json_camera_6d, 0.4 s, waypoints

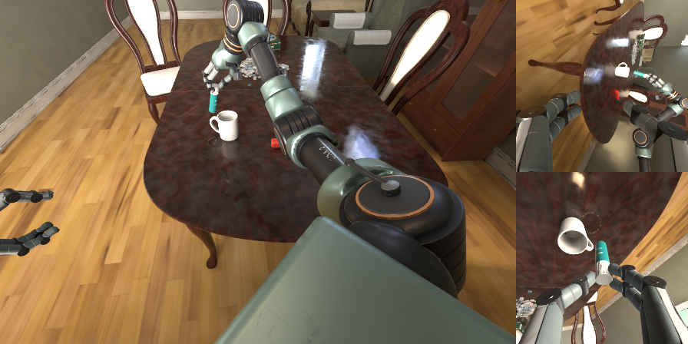R -134 -281 747, -44 40 80, -78 27 -56, 16, tips 0 -16 145, 12 16 146, -12 18 146. L -427 84 462, 42 -21 88, 24 -91 -33, 60, tips 0 39 146, 12 -38 147, -12 -38 146. Camera 599, 0 -68 -73
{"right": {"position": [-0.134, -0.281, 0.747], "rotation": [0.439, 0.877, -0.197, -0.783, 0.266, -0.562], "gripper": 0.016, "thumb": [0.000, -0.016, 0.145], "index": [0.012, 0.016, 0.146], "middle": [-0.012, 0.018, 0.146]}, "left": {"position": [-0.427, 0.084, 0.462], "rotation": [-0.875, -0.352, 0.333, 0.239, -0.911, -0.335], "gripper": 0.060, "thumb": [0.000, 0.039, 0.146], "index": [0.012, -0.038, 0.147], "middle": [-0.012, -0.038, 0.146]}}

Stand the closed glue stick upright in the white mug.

{"right": {"position": [-0.115, -0.289, 0.805], "rotation": [0.384, 0.852, -0.357, -0.914, 0.296, -0.277], "gripper": 0.002, "thumb": [0.000, -0.006, 0.141], "index": [0.012, 0.009, 0.144], "middle": [-0.012, 0.009, 0.144]}, "left": {"position": [-0.427, 0.084, 0.462], "rotation": [-0.874, -0.353, 0.335, 0.239, -0.911, -0.336], "gripper": 0.060, "thumb": [0.000, 0.039, 0.146], "index": [0.012, -0.038, 0.147], "middle": [-0.012, -0.038, 0.147]}}
